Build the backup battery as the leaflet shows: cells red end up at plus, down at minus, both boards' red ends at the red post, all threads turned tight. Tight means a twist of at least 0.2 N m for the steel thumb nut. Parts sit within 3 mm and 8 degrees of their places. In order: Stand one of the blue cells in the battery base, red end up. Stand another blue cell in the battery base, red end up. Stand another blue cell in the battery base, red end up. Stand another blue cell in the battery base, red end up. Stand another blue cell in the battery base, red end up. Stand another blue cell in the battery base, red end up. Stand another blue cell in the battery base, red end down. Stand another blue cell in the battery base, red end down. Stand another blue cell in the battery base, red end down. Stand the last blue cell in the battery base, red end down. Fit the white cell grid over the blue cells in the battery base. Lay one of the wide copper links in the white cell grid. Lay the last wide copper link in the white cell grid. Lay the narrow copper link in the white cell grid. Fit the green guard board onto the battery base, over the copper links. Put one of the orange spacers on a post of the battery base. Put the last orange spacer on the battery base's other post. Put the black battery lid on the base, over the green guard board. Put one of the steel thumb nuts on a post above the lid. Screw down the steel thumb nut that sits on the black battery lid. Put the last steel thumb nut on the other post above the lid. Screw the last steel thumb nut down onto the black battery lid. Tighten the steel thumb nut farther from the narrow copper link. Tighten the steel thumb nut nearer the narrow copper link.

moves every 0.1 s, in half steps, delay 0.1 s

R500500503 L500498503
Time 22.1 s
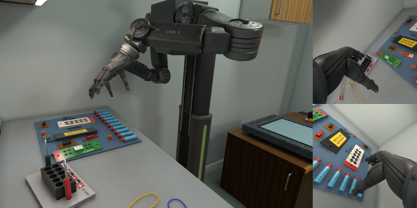C518 R433581503500600500408500460081t513490603i518589604m503590605r489590602l476588586e507563560 L466548415500600500592500540080t513510603i518411604m503410605r489410602l476412586e560507401

R505504507501498498500
R515520523508490497500e512500513
R535546551521478494500e534498531
R562578587535460490500e560492556
R592604623547440485500e583482582
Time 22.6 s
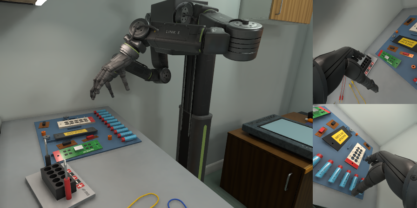C518 R435583506501600504410503456081t513490603i518589604m503590605r489590602l476588586e509563562 L466549415500600500592500540080t513510603i518411604m503410605r489410602l476412586e560507401

R620616658554422480500e602468603
R645616685558406476500e611450616
R660600700556396472500e615430624
R663578703553390469500e610412623
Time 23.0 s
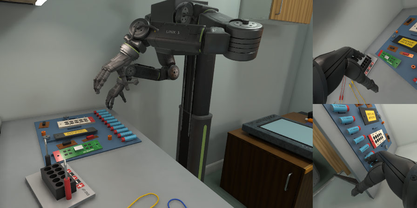C518 R452601529503595532434526430081t513490603i518589604m503590605r489590602l476588586e524559577 L466548415500600500592500540080t513510603i518411604m503410605r489410602l476412586e560507401

R658552693546390468500e597402614
R642530672537396469500e580400600
R619512644526410472500e563408583
R591502609518430476500e545424562
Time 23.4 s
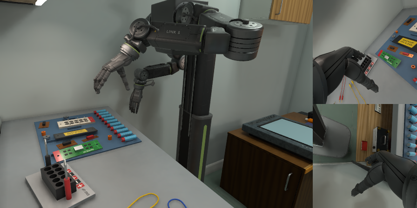C518 R477611561490583555489554416081t513490603i518589604m503590605r489590602l476588586e540544596 L466548415500600500592500540080t513510603i518411604m503410605r489410602l476412586e560507401

R558498571511454484500e527448539
R530498539e513472519
R511498518504490495500e505490507
hold
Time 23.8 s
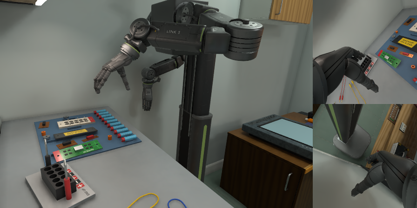C518 R488611574480580556520559422081t513490603i518589604m503590605r489590602l476588586e546533605 L467548415500600500592500540080t513510603i518411604m503410605r489410602l476412586e560507401

hold
hold
L502508507502510501500
L505520512506520502500
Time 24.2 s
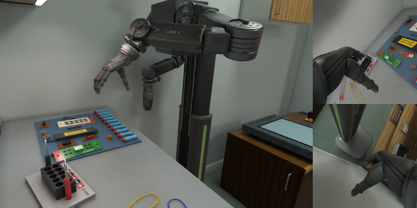C518 R489611576480580557522560423081t513490603i518589604m503590605r489590602l476588586e546533605 L466548415500600500592500540080t513510603i518411604m503410605r489410602l476412586e560507401

L507532516510532503500
L508538518513538503500
L509542521513542503500
L507544519514542502500
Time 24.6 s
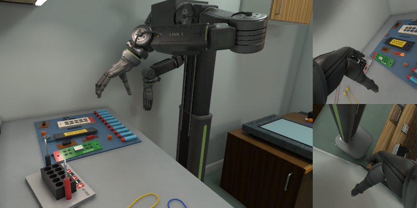C518 R489611576480580557522560423081t513490603i518589604m503590605r489590602l476588586e546533605 L467553418499600505597500524080t513510603i518411604m503410605r489410602l476412586e562502400

L507544522514542502500
L507542519514542502500
L506536518513536500500
L504530514510530501500
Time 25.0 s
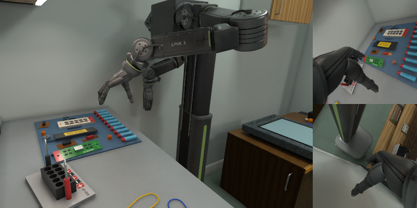C518 R489611576480580557522560423081t513490603i518589604m503590605r489590602l476588586e546533605 L469561421501599513600499500080t513510603i518411604m503410605r489410602l476412586e563500400

L502520510507520501500
hold
hold
hold
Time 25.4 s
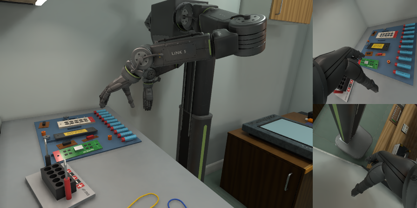C518 R489611576480580557522560423081t513490603i518589604m503590605r489590602l476588586e546533605 L469564422502599517599500489080t513510603i518411604m503410605r489410602l476412586e563503401

hold
hold
hold
hold
L499498504
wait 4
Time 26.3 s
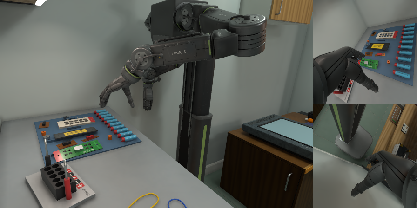C518 R489611576480580557522560423081t513490603i518589604m503590605r489590602l476588586e546533605 L469564423502598517599500489080t513510603i518411604m503410605r489410602l476412586e563504401

B498502496
B493509484
B486519466
B479529449
B474536437
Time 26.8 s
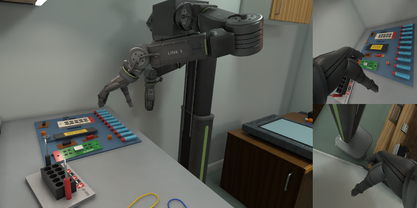C518 R494611576483580558519560422081t513490603i518589604m503590605r489590602l476588586e553533602 L467564424503599517599500484080t513510603i518411604m503410605r489410602l476412586e561504397

B471539431
B471539431
B474536437
B478531447
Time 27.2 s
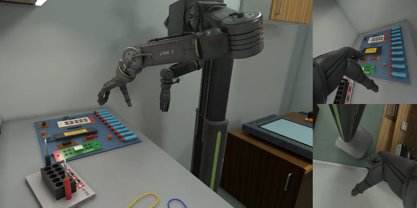C518 R521611572494580560504560420081t513490603i518589604m503590605r489590602l476588586e583533587 L467564427506598516594500466080t513510603i518411604m503410605r489410602l476412586e552504384

B484522462
B492511480
R496502505
hold
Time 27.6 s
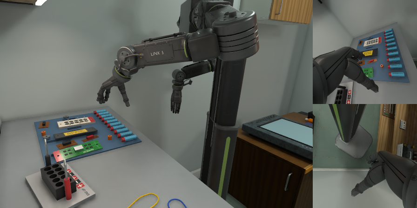C518 R536611566501580561494560421081t513490603i518589604m503590605r489590602l476588586e600533574 L466564429507598516589500455080t513510603i518411604m503410605r489410602l476412586e545504377

hold
hold
hold
hold
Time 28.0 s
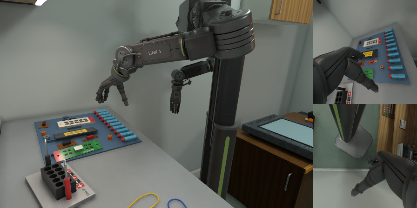C518 R535611567501580560495560420081t513490603i518589604m503590605r489590602l476588586e599533574 L465564430508599515589500455080t513510603i518411604m503410605r489410602l476412586e545504377

hold
hold
hold
Lm500502500
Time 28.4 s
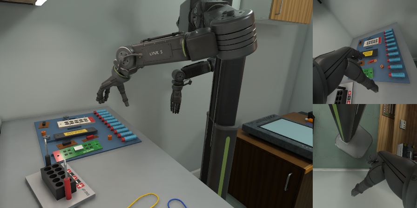C518 R536611567501580560495560420081t513490603i518589604m503590605r489590602l476588586e600533574 L465564429508598516590500455080t513510603i518411604m503410605r489410602l476412586e545504377

Li498500500m500517498r500511501l500503502
Li496500500m500540486r500539494l501520506
Li496500500m501548466r501552474l505547495
Li497500500m502535461r502542458l506552471
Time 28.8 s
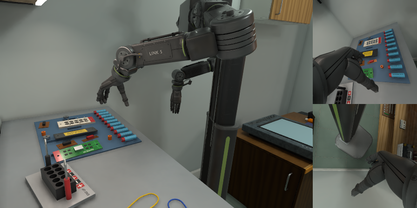C518 R536611567501580560495560420081t513490603i518589604m503590605r489590602l476588586e600533574 L465564430508598516590500455078t513510603i516411604m503429603r489424603l476417589e545504377

Lm502515471r502520460l504534461
Lm501503487r500504477
Lr501500492
Lt500499500i500501500r500500497l501499495
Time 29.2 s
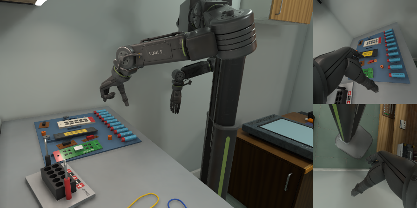C518 R536611567501580560495560420081t513490603i518589604m503590605r489590602l476588586e600533574 L465564430508598516590500455060t513511603i513411604m505464564r491466558l482468555e545504377

L502500507504508498500t500494501i500506501
L504502514510518495500t500488501i500511501
L505508522515528489500t500485501i500515501
L505514528520536486500t500487500i500514500
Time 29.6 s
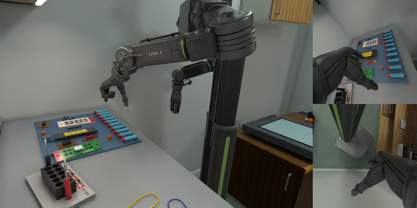C518 R536611567501580560495560420081t513490603i518589604m503590605r489590602l476588586e600533574 L465564430509598517588500452052t513505604i513417605m505464563r491466555l482468551e545505377

L505526531521540484500t500488500i500513500
L507540532523542483500t500487500i500512500
L507566532521542481500t500492500i500507500m500500499l500500499
L505592534520540480500t500501500i499500500
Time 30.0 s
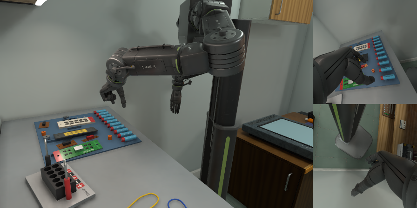C518 R536611567501580560495560420081t513490603i518589604m503590605r489590602l476588586e600533574 L467568435521595525576500435027t513489605i513434605m505464563r491466555l482468551e542516381

L505614531516536482500t500499500i500503500
L505628528513532485500t500497500
L505620522508524488500i500504500m500500501
L504604517504516493500
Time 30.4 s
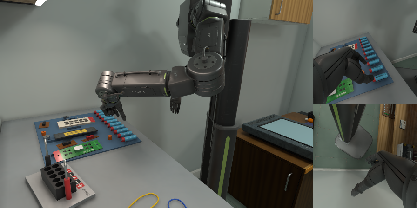C518 R536611567501580560495560420081t513490603i518589604m503590605r489590602l476588586e600533574 L468581439535589528563500422023t513487605i513438605m505464562r491466555l482467550e534531390

L503570508501508496500t501481495i502519494m500500499r500500499l500499499
L503540505t500498500i500501500m499500500r500500501l500500501
Ll500500501
L502504501i499490503m500500501r500500501l500500501
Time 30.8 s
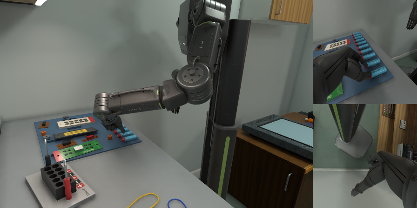C518 R535611567501580560495560420081t513490603i518589604m503590605r489590602l476588586e600533574 L468597441542586528555500417006t513475603i514449603m505464562r491466555l482467549e530538397

hold
hold
L503516500
L506532500
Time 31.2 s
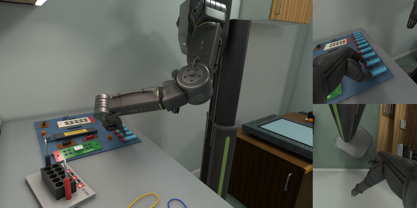C518 R536611567501580560495560420081t513490603i518589604m503590605r489590602l476588586e600533574 L469599441542587527555500417016t513481605i513441606m505464563r491466556l482467550e530538397

L506544500
L504544501
L503532500
hold
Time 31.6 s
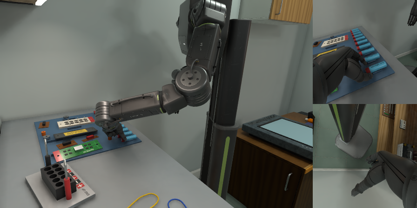C518 R536611567501580560495560420081t513490603i518589604m503590605r489590602l476588586e600533574 L469605441542586528555500417016t513481605i513441606m505464563r491466556l482467550e529541400

hold
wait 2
L502500501t500496500i500504500
L500502500t500494500i500506500
Li500506500
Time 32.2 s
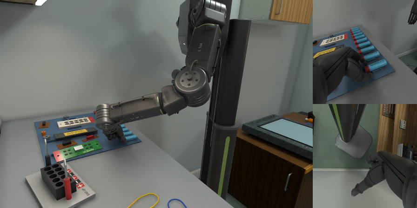C518 R536611567501580560495560420081t513490603i518589604m503590605r489590602l476588586e600533574 L469607441542587528555500417016t513481605i513441606m505464563r491466556l482467550e529541401

Lt500495500i500507500
Lt500496500i501507500
Lt500499499i500503499
Lt500494498i501507497m500500499r500500499l501500499
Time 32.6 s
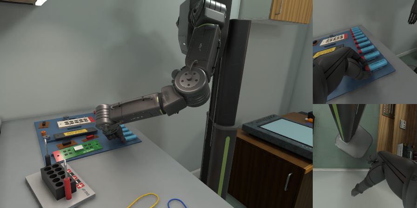C518 R536611567501580560495560420081t513490603i518589604m503590605r489590602l476588586e600533574 L469607441542587528555500417007t513475605i513447606m505464563r491466556l482467550e529542401

Lt501489497i502511496m500500497r500500497l501500498
Lt501486496i502513496
L502494501i502512496m500500497l501500498
L500472500499500502500i502513496m500500497r500500498l501500498
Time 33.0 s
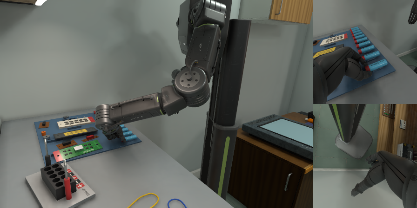C518 R536611567501580560495560420081t513490603i518589604m503590605r489590602l476588586e600533574 L469607441542587527555500417006t513475604i514449605m505463560r492466554l482467549e529542401

L497448495496500505500t501487496r500500498
L487422481491502513500m500500497r500500498l500500498
L478408468486506522500t501491498i500509497r500500498l500500498
L468406454481508531500t502490497i501510496m500500497r500500498
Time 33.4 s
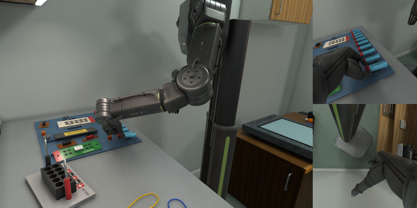C518 R535611567501580560495560420081t513490603i518589604m503590605r489590602l476588586e600533574 L469602440541587526555499417006t512475604i514449606m505463558r492466552l483467547e531539398

L462414446479510534500t502488497i501511496r500500498l500500498
L460422442477510539500t502486496i502512496m500500498r500500498
L460428439476512540500m500499498r500499498l500499498
L460428439478512541500
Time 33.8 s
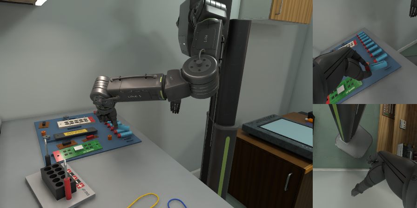C518 R536611567501580560495560420081t513490603i518589604m503590605r489590602l476588586e600533574 L463588432526595515552499415006t513475604i513449605m505463555r492467550l482467545e532531390

L458430438478512541500t502489497i502511497
L460432436478510541500t501493498i501507498r500499499l500499500
L458434438478510541500t501495498i501506498m500500501r500498500e513452472
L460440436479510543500m500500502r500499501l500500501e516456475
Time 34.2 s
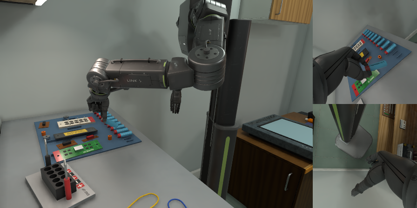C518 R536611567501580560495560420081t513490603i518589604m503590605r489590602l476588586e600533574 L455576420501600500546499411006t513474604i513448606m505462553r492466548l482466543e534524386

L458446438478510544500
L460454436479510546500
L460460436481510544500
L460470436481512544500
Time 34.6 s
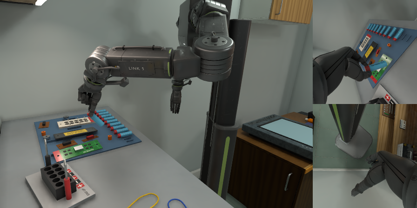C518 R536611567501580560495560420081t513490603i518589604m503590605r489590602l476588586e600534574 L447567409477597489541499409007t513475604i513449605m506462555r492465549l482466544e537517382

L460476436481510544500
L460484436481510544500t501493499m500501501l500500501
L460490436482510545500t501491498i501508498
L460496436484510547500t501490498i501509497m500500499l500499500
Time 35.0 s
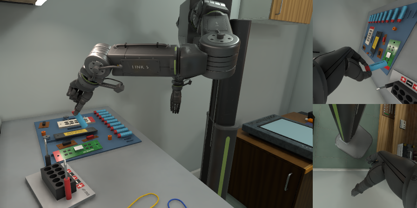C518 R536611567501580560495560420081t513490603i518589604m503590605r489590602l476588586e600533574 L440562399454587482536499407007t513475604i513449605m506463555r492465549l482466544e539516381

L458500435484510547500t501489497i501510497r499499499l500499499
L458506435484510547500t501488497i502512496l500499498
L458512435485508545500t501487496i502513495m500500499r500499498
L463536442488508542500m500500499
